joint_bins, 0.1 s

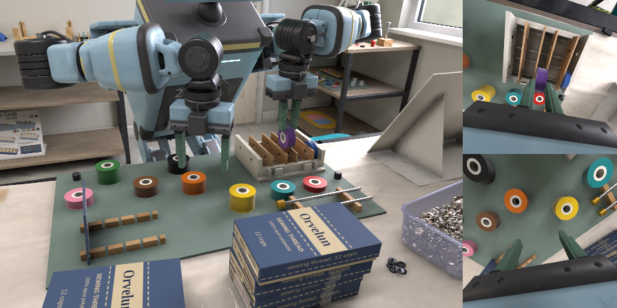R joints 136 41 -90 94 -82 96 -87, 559 -215 117, 0 1 -100, 63 77 0, 74. L joints 143 21 -96 101 106 -88 70, 482 49 125, 0 0 -100, 16 99 0, 20. Torso joints 266. Base. Camera 1150 -496 454, -78 45 -44, 49 87 2

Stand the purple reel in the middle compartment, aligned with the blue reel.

128 128 128 128 128 128 128 171 125 128 127 129 125 130 129 32 128 128 128 128
